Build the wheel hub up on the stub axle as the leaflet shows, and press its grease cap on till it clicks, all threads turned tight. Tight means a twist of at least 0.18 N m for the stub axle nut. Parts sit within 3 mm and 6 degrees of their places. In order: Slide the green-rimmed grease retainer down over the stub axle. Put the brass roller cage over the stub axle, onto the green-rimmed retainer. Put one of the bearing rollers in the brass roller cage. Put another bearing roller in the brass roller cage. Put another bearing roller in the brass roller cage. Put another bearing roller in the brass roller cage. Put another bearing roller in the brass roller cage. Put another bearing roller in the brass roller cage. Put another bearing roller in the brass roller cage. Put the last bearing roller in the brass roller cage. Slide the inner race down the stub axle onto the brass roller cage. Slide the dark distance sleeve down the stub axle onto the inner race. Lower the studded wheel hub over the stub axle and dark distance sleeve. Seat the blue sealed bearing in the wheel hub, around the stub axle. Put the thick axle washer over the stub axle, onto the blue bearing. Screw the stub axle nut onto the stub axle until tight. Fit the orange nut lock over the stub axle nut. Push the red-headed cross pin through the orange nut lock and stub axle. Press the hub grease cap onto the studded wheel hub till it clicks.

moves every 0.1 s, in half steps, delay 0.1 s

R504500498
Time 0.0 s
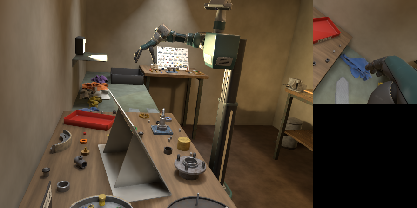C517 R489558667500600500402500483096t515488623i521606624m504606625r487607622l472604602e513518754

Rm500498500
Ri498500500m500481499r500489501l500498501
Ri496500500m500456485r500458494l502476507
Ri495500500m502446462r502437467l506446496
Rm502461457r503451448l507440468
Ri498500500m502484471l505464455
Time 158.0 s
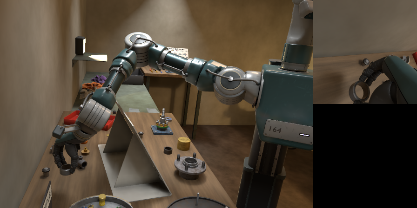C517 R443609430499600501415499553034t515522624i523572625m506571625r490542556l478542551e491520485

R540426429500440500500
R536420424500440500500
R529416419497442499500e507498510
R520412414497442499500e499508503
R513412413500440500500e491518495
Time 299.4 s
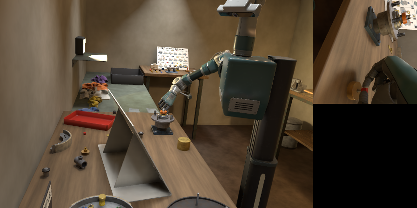C517 R522632637450587507485500401000t518534606i519555609m506544569r490540561l479540555e604540627

R501488497r500501498l500501498
R503470497l500501499
R503452488499508492500
R503442472496518477500
R501442458493528466500
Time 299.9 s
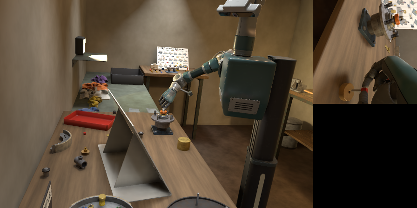C517 R522625636454588509481500402000t518534606i519555609m506544567r490541559l479541553e607539626

R502450451490534458500
R500456447487538456500
R498460446482538455500
R491460447480540456500
R487460447477540460500
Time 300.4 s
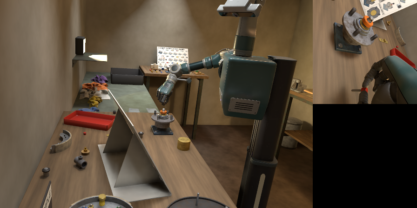C517 R523614624492599507452502412000t518534606i519555609m506544567r490541559l479541553e610536626

R482460445476540461500
R477460444473542464500
R474462443469542466500
R475464445468542468500
R480472450464540470500
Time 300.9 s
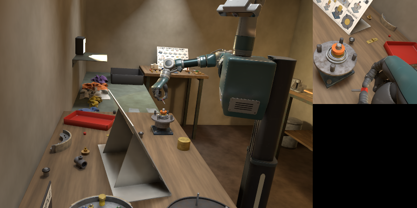C517 R519604609522595480425504434000t518534606i519555609m506544567r490541559l479541553e604538627

R486480454462540473500
R494492457459538477500
R500500461456536480500
R509510465453536484500
R514518467451534489500
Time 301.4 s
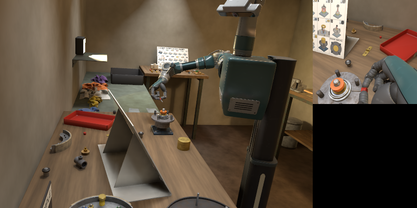C517 R516600597528575440408504461000t518534606i519555609m506544567r490541559l479541553e601540627

R514524474457528493500
R511522482472518495500
R506516489484510498500e500506500
R503508492493506499500e500506500
R502502495e500506500
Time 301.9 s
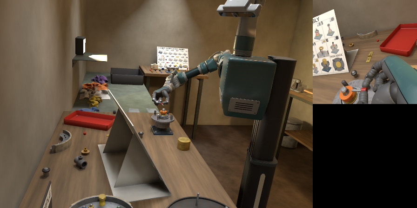C517 R518605591518554418402500479000t518534606i519555609m506544567r490541559l479541553e603540627

R503500497500500500500e500502500
R503500497e500506500
Re498504501
hold
Re502506499
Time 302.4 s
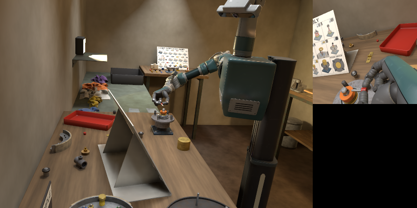C517 R518605591518554418402501479000t518534606i519555609m506544567r490541559l479541553e603541627

hold
R501496497e508516499
hold
Re516530497
Re521544497
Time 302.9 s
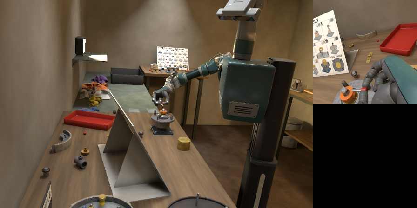C517 R518605591518554418402501479000t518534606i519555609m506544567r490541559l479541553e605543627

R503498497e523552496
Re518544496
Re514540496
R501498497e510536498
Re508530499
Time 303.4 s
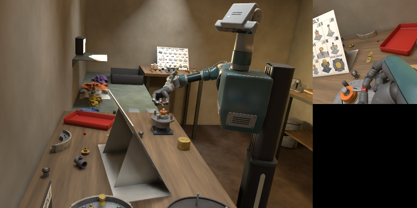C517 R518605591518554418402501479000t518534606i519555609m506544567r490541559l479541553e610554626

R503500497
Re503514497
R501500497
hold
hold
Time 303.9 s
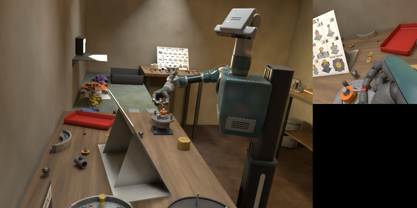C517 R518605591518554418402501479000t518534606i519555609m506544567r490541559l479541553e611560625

hold
R503506492498504501500
R504512485497508499500
R505516482497510499500
R504514485497510499500
R502510486
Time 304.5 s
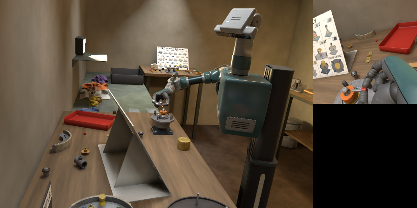C517 R519607589515553416401501483000t518534606i519555609m506544567r490541559l479541553e613560625

R503506488498504501500
R502502490
hold
R501498497
hold
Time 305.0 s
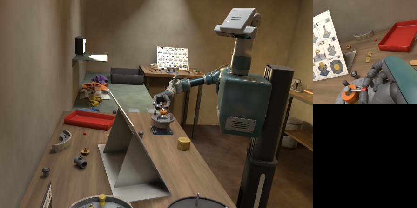C517 R519609587512551415401500487000t518534606i519555609m506544567r490541559l479541553e614560625

hold
R503498497
R504498494
R503498492
R502498490
R503498492
hold
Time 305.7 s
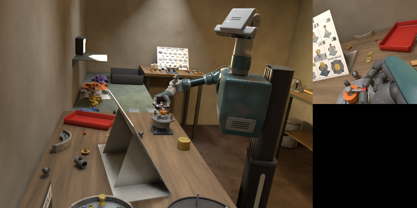C517 R519609586511551415401500487000t518534606i519555609m506544567r490541559l479541553e615560624

hold
hold
R503500492
R504500485
R504500480
R503498481
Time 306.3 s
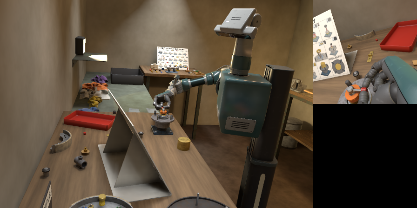C517 R519609584512551415401500487000t518534606i519555609m506544567r490541559l479541553e615560624

R503498483
R504500485
R503500488
R502500490t500501500
Ri500499499
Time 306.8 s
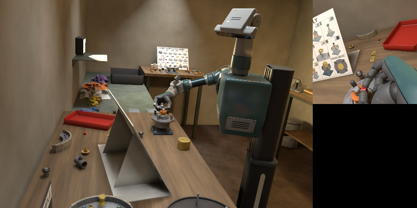C517 R520609581511551415401500487000t518534606i519555609m506544567r490541559l479541553e616560624

Rt500499500i500501500
Ri500502500
Rt500498500i500502500
Rt500497500i500502500
Rt500494500i499507500m500500501r500500501l500500501
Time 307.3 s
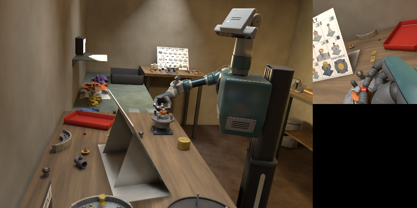C517 R520609580511551415401500487003t518533606i519557609m506544567r490541559l479541553e616560624

R501498497t499490501i498512499m500500504r500500502
Rt499493501m500500505l500500503
Rt500498500m500500505r500500502
Rt500501499r500500502
Rm500500502l500500502
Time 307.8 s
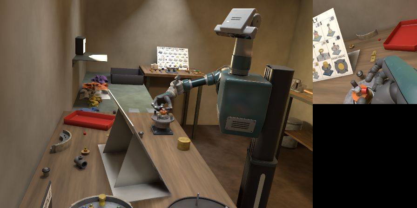C517 R520609580512551415401500487018t517523607i518569608m506544572r490541561l478541556e616560624

Rr500500502
hold
Rr499500502l500499501
R501496497
R503478497
R503458497r500499501l501499501
R503440497
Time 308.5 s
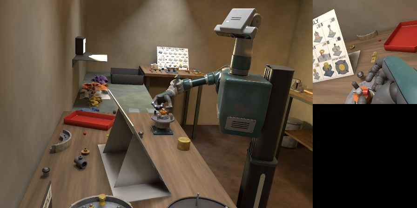C517 R520606580512551415401500487017t517524606i517569608m506544574r490541565l478540559e616560624

R501438497
R501458497
hold
hold
hold
hold
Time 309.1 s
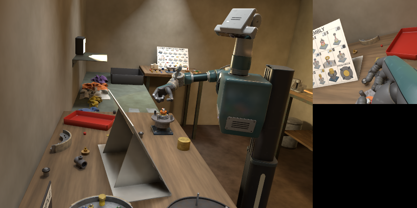C517 R520596580511551415401500487017t517524606i517569608m506544574r490540566l479539560e619559623

hold
hold
R501500497
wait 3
Rt500500501i499501502m500500501
Rt501494509i499508511m499501512
Rt500482517i501522517m498512533
Rt500471515i503530512m499541546
Rt498472506i506524504m501554535
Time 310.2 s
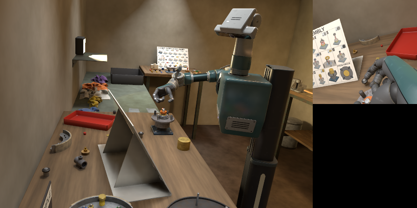C517 R520596580511551415401500487042t518512621i517587624m505549600r490540566l479539560e619559623

Rt498483500i506512500m502544516
Rt498492499i504504500m501526502
hold
Rm500505499
hold
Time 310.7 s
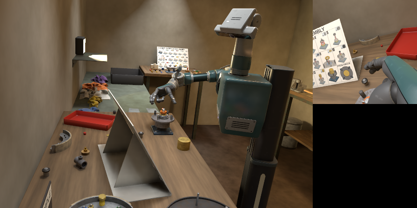C517 R520596580511551415401500487096t515488623i524605624m506606625r490540566l479539560e619559623

R502498490504488500500t500505501i500491501m500494500
R506498475514466502500t500509501m500488500
R509498461520450506500t500508501i500493501m500488500
R509498456522444510500t500506500i500495500m500495500
R512498457522444510500t500501500i500499500
